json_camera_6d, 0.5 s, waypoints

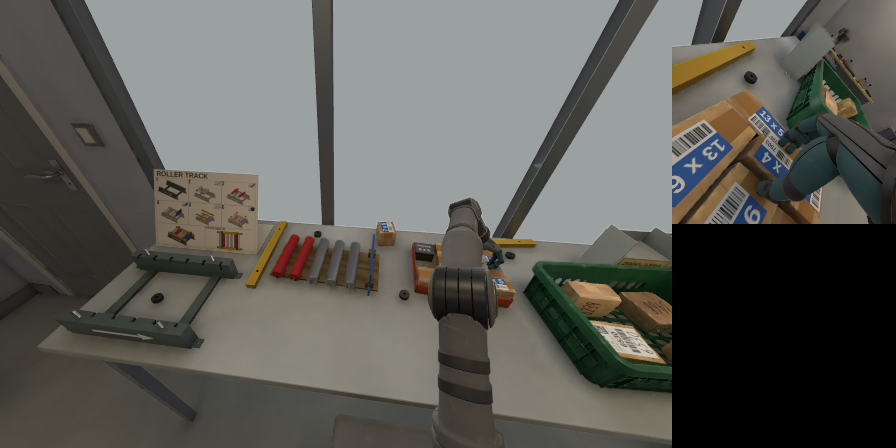R 446 121 702, 1 80 61, 98 10 -15, 47, tips 12 9 104, 18 69 105, 3 68 105. Base. Camera 1443, 0 -80 -60
{"arm": {"position": [0.446, 0.121, 0.702], "rotation": [0.179, -0.598, 0.781, 0.984, 0.100, -0.149], "gripper": 0.047, "thumb": [0.012, 0.009, 0.104], "index": [0.018, 0.069, 0.105], "middle": [0.003, 0.068, 0.105]}, "base": [0.000, 0.000, 0.000]}

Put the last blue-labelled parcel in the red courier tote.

{"arm": {"position": [0.444, 0.097, 0.689], "rotation": [0.145, -0.615, 0.775, 0.989, 0.081, -0.120], "gripper": 0.048, "thumb": [0.012, 0.009, 0.104], "index": [0.018, 0.070, 0.105], "middle": [0.003, 0.069, 0.105]}, "base": [0.000, 0.000, 0.000]}
